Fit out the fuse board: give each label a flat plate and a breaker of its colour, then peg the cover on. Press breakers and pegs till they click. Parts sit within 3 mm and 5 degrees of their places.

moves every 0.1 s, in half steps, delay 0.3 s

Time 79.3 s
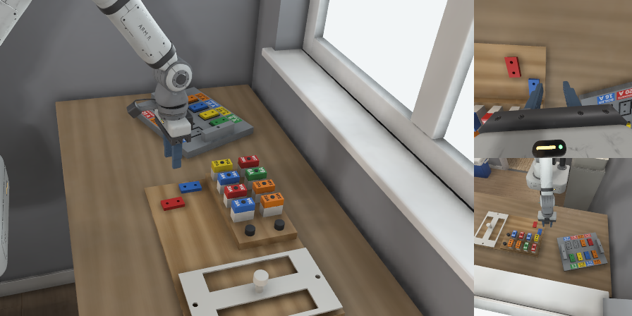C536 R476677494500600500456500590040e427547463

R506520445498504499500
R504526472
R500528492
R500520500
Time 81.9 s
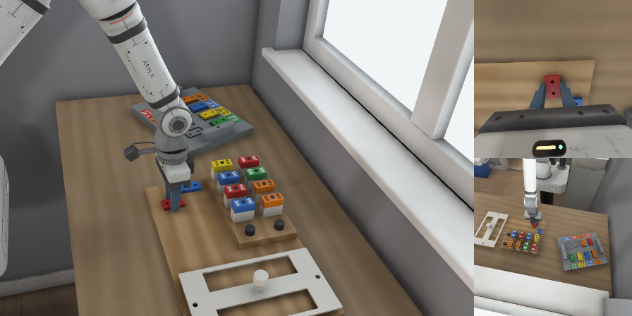C536 R478689472500600500462500592028e436549453

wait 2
R499486502
R500472506
R498462527500498500500
R498460554500494500500
R500472584500492500500
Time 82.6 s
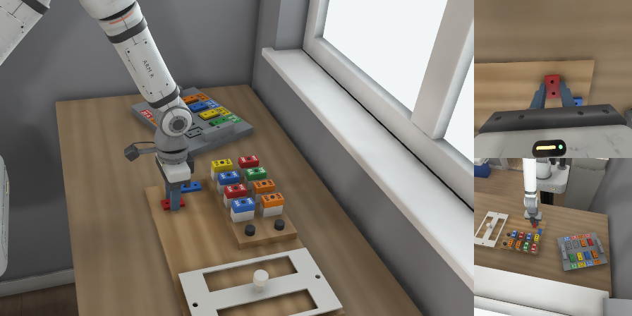C536 R478689472500600500462500592027e436549453

R502484603500490500500
R502490611500488500500
R500492611502488501500
R498490610502488501500
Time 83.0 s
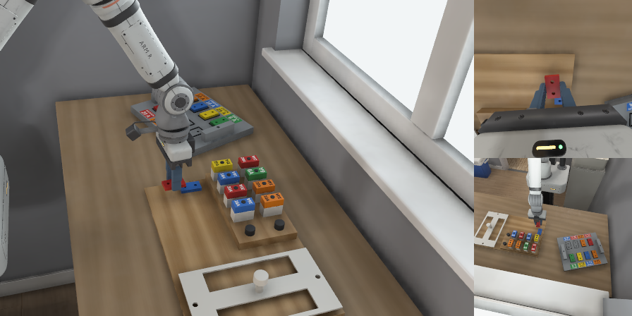C536 R478681483500600500459500591027e431546457

R500492611502490501500
R499492613500490500500
R500492611500488500500
R500490611502488501500
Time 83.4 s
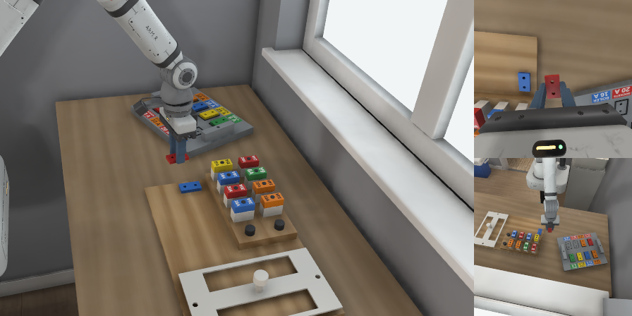C536 R478679507500600500451500587027e429551468

R500490611502488501500
R500490609501490498500
R501494601501490498500
R499504577502492501500
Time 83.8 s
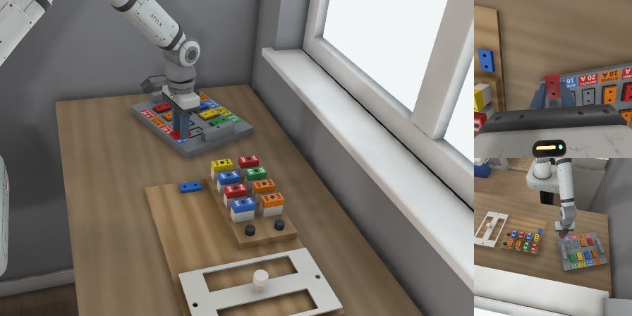C536 R477677531500600500444500583027e428559480

R499518552502494501500
R500526527
R501526511
R500518500
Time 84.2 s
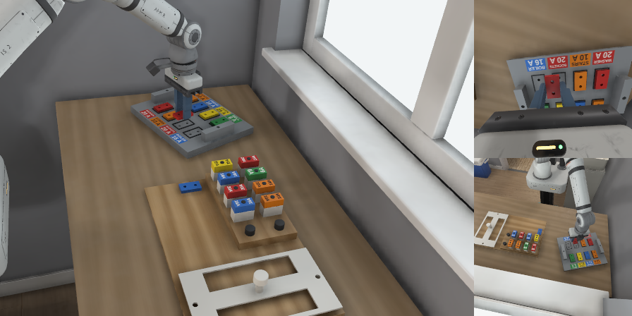C536 R477677552500600500438500578027e428569491

hold
hold
R500500500
hold
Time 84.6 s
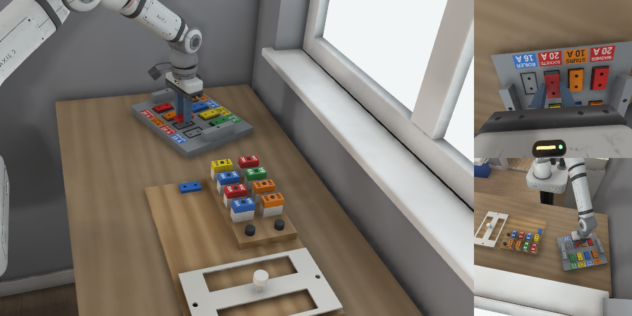C536 R477682556500600500437500577027e429573494

hold
R501508498
R502514499501498498500
R502516501
R500512500
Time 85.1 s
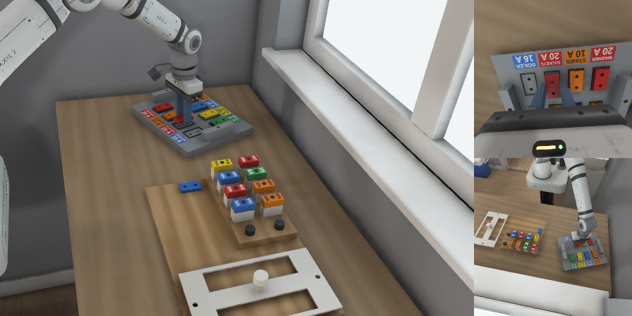C536 R477682556500600500437500578027e429573494

R498510499
R500508500
R500506500
R500508500
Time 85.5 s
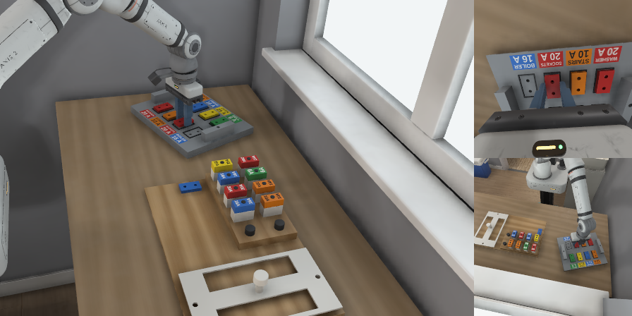C536 R478685555501600500436500577027e429575494

hold
hold
hold
R500504500500500500510
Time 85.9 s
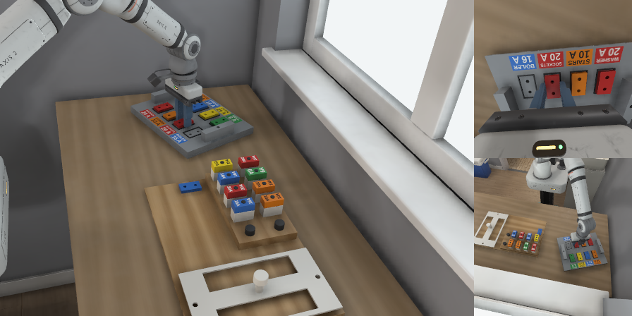C536 R478686555501600501436500577027e429575494

R500504500500500500509
hold
hold
hold
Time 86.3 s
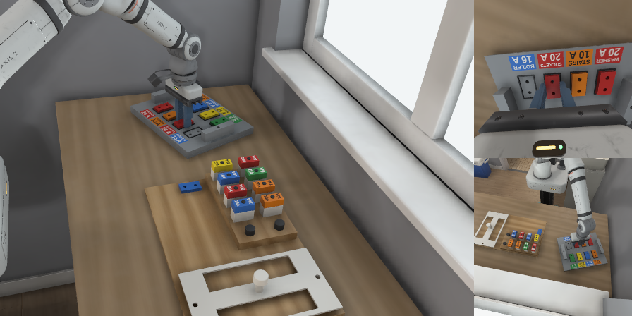C536 R477686555501600501436500577027e429575494

hold
hold
hold
R500486500
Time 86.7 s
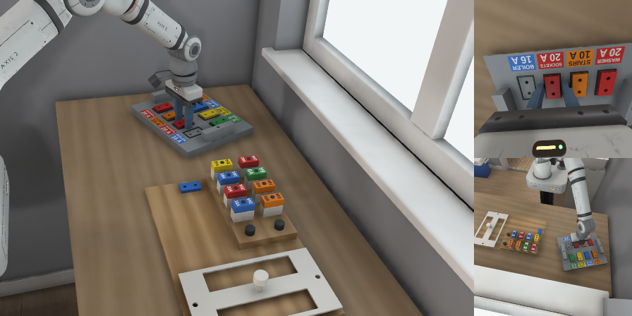C536 R477687555501600500436500577036e429576495

R501472498
R503454484500502500500
R504446466500506500504
R507460435500510500500
R511482409500514500500
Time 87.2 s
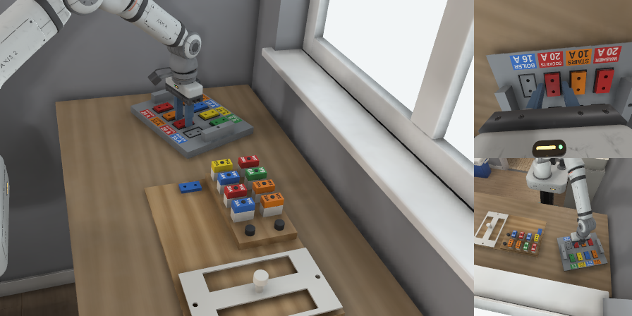C536 R478684555501600501436500577036e429574494

R516496394500516500500
R515500390499518502500
R513502389499518502500
R515502390498516499500
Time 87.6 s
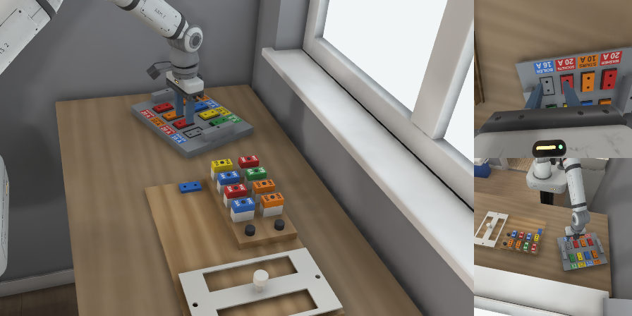C536 R479676543501600501442500581040e428563485

R515502388498516499500
R515502390499518502500
R516502392499518502500
R514502398498514499500
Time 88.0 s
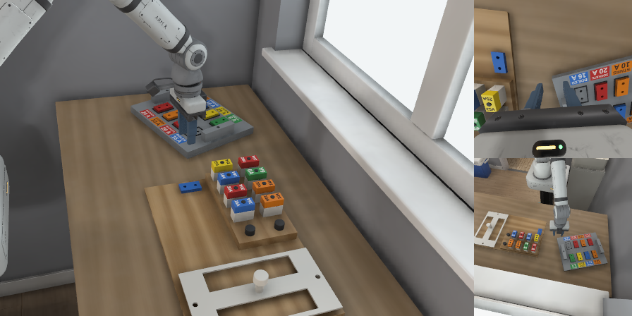C536 R483676519501600501452500588040e430555473

R510512419498512499500
R506522445498508499500
R504530472500504500500
R501528490500502500500
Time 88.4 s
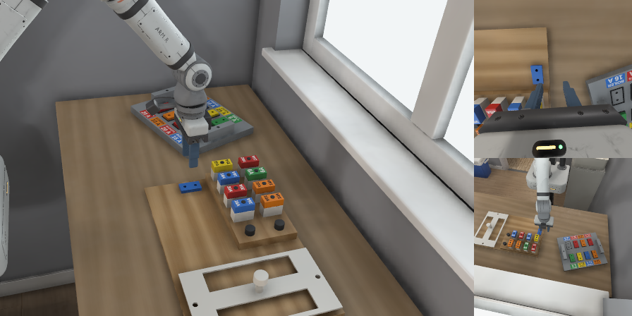C536 R486677496500600501464500593040e432550461

R500518500
R499508502
hold
hold
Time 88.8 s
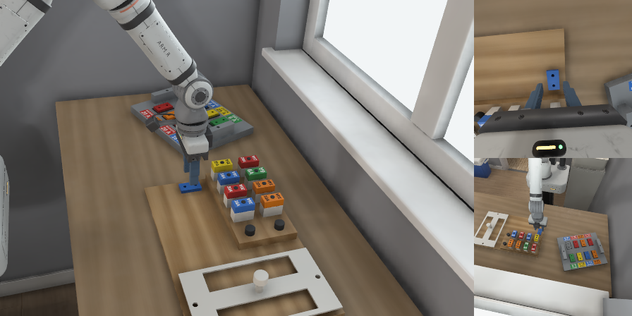C536 R487682488500600501468500595040e435551459

hold
R500512500
R498522499
R498528499
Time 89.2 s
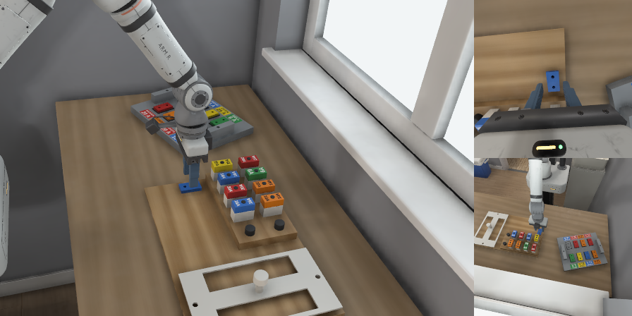C536 R487683488500600500468500595040e436552459

R498526501
R500516500
hold
hold
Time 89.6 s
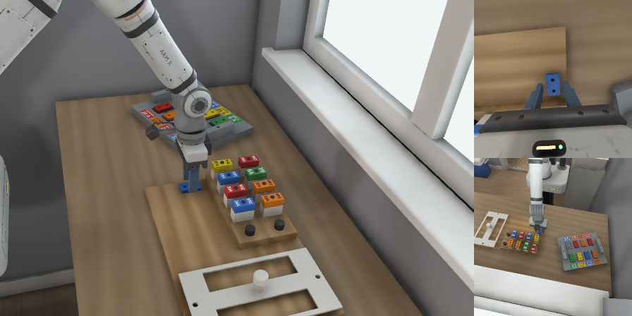C536 R487688488500600500468500595040e438554460

R500500500500500500496
hold
hold
R498498499500500500496
hold
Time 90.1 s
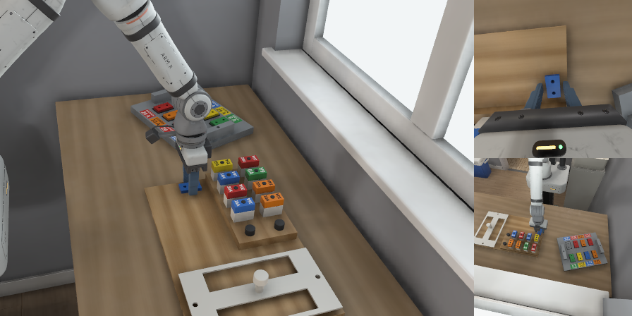C536 R487689488500600500468500595040e439555461

R500500500500500500496
hold
R500500500500500500496
hold
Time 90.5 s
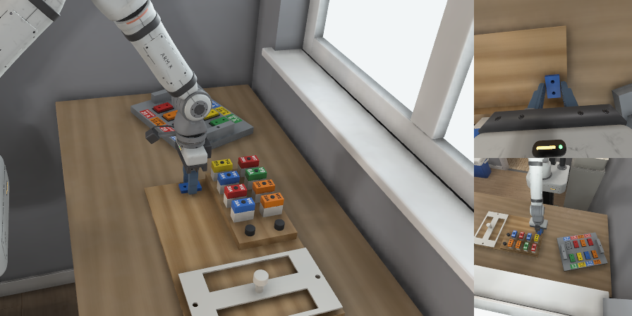C536 R487689488500600500468500595032e439555461

hold
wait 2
R499486502
R500472506
R498460527500496500500
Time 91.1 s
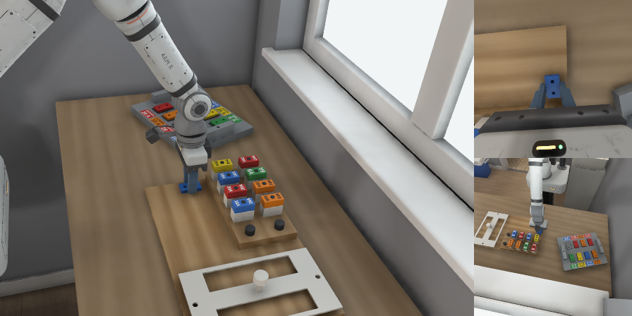C536 R487689488500600500468500595027e439555461

R499454552500490500500
R498462581500484500500
R498472602500482500500
R500480611500482500500
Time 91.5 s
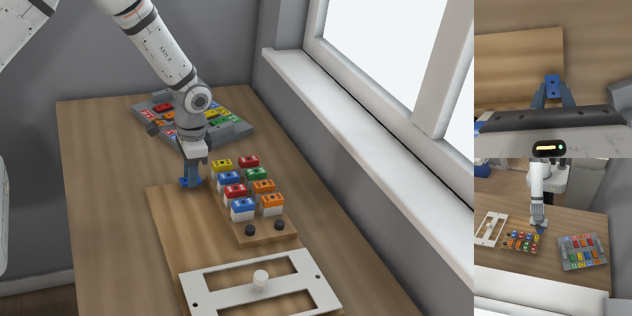C536 R487684490500600500467500594027e436553461

R500480611500480500500
R498480608500480500500
R498480608502480501500
R497484606502480501500
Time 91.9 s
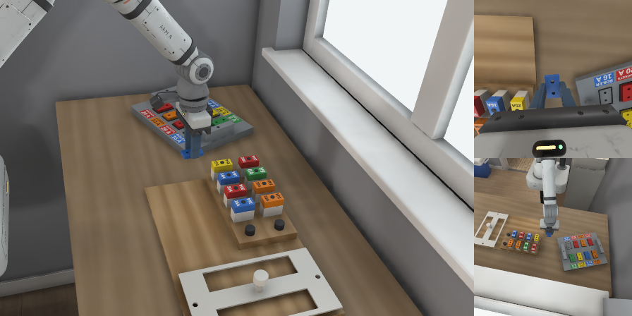C536 R486677511500600500455500589027e433555470

R497490597502482501500
R499514573500486500500
R501538546500492500500
R500542521
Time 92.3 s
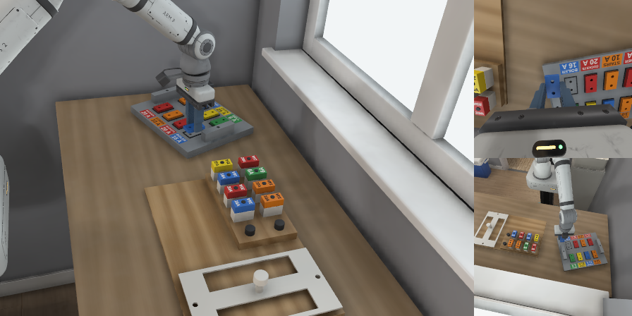C536 R486673534500600500442500582027e431562480

R500532506
R500518500
hold
R500502500
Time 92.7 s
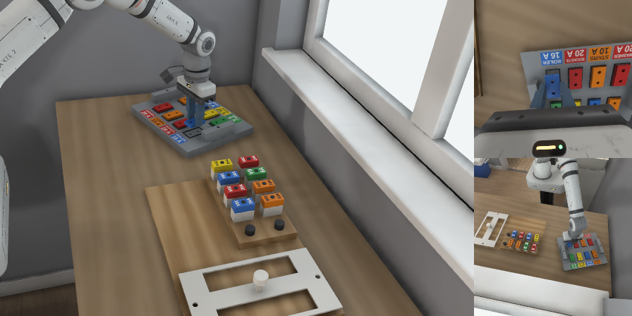C536 R486679545499600499437500577027e433570488

hold
hold
R498506499501500498500
R498514499503498497500
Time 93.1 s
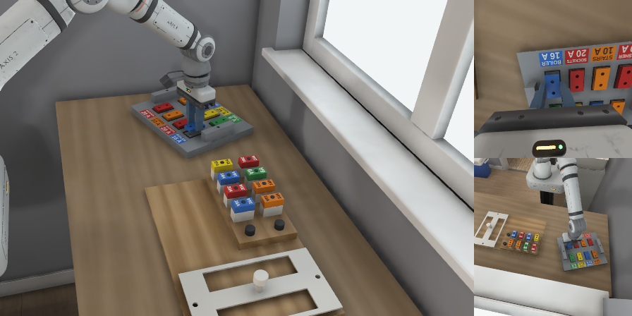C536 R486682545500600500437500577027e433572488

R498516501
R500512500500500500500
R500510500
R500508500
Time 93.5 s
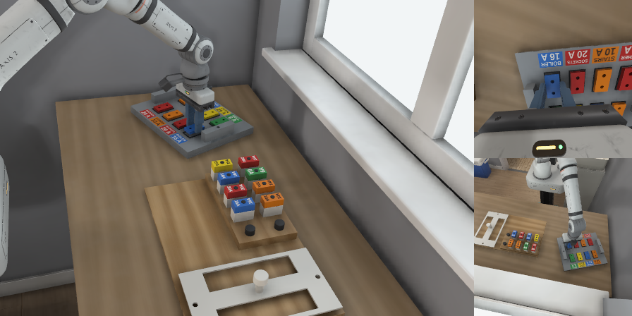C536 R486684545501600501436500577027e433572488

hold
R500502500
hold
hold
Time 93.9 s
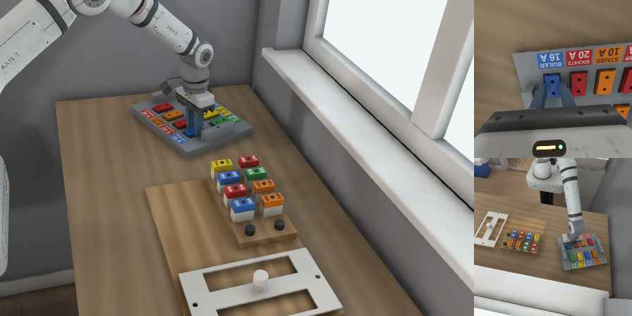C536 R486686545501600501436500577027e434573489

R500502500500500500510
R500502500500500500509
hold
hold
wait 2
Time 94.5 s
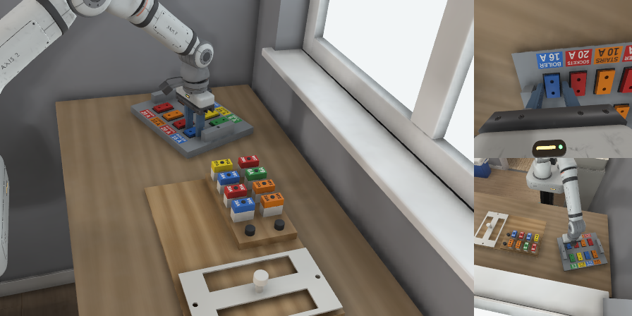C536 R486686546501600501436500577037e434573489

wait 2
R498486499
R501470498
R506444487
R516428474501502498500
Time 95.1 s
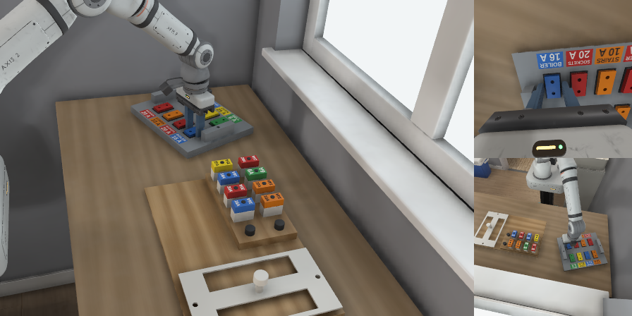C536 R486686545501600501436500577036e434574489

R533436445504508495500
R549456421505514491500
R560474407505516491500
R561484404505514491500
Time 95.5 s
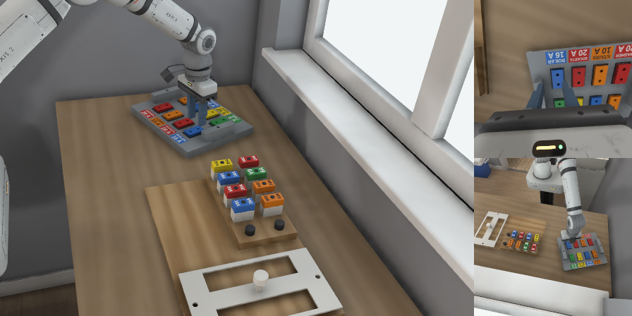C536 R488674542502600501437500578036e432567485

R561490404505514491500
R561490402503516490500
R561490402503516490500
R561488404505514491500
